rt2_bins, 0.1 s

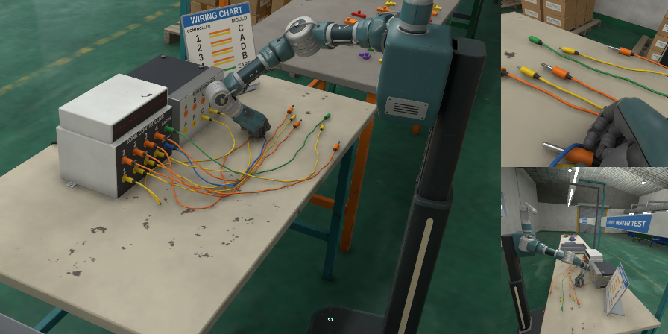R 486 -273 849, -1 -47 -89, -100 1 1, 7, tips 18 30 107, 18 61 107, 6 43 74, -10 40 66, -21 39 59. Base. Camera 107 1688 1948, 16 -83 -53, -97 -24 7

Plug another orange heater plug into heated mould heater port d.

0 128 128 128 128 128 128 235 128 128 128 128 127 128 128 128 128 128 128 128 128 128 128 128 128 128
